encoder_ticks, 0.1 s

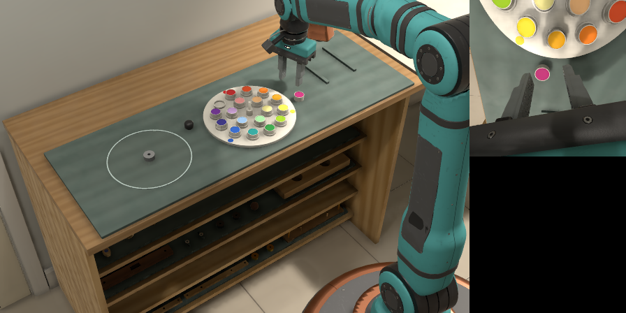R joints -4 1 111 1 67 63, 642 47 90, 0 1 -100, 85 52 0, 40. Camera -590 687 1123, 68 -26 -69, -38 -93 -2
1998,2061,3315,2054,2815,2761,40

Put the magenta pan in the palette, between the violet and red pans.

2027,2068,3340,2048,2783,2734,40
